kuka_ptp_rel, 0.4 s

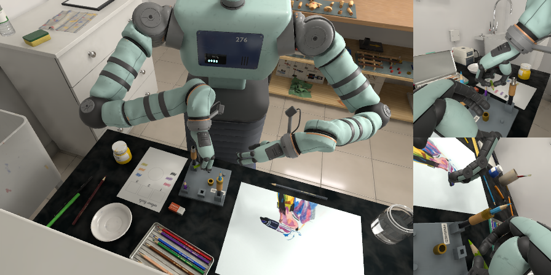R joints 65 38 -64 134 75 -127 111, 398 -45 852, 5 -17 -98, 91 41 -2, 0, tips 15 30 90, 15 47 92, 5 37 57. L joints 31 51 -25 126 108 -72 44, 361 76 884, -49 -51 -71, -72 69 0, 34, tips 13 -16 104, 20 -62 106, 6 -63 105. Torso joints 190. Base. Camera 815 15 1457, -65 -8 -75, -12 99 0

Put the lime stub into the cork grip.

R: PTP_REL {A1 -4.76, A2 6.68, A3 12.31, A4 2.57, A5 3.88, A6 16.64, A7 -9.97}
L: GRIP(34.0)
